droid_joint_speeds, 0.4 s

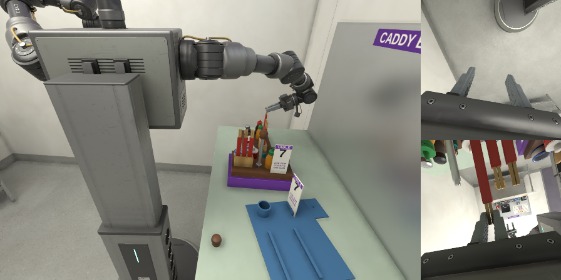R joints 80 60 -134 35 -33 102 14, 452 -578 1088, 7 90 -42, -100 8 1, 12. L joints 131 37 -111 130 -73 28 -119, 409 238 1280, 0 0 -100, -86 51 0, 60. Torso joints 915. Base. Camera -584 -275 1507, 86 1 -51, 1 -100 0

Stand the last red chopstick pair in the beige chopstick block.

[-0.12, -0.01, 0.11, -0.06, 0.15, -0.01, 0.13, 1.00, 0.00, 0.00, 0.00, 0.00, 0.00, 0.00, -0.01, 0.46, -0.001, 0.000, 0.000, 0.000]
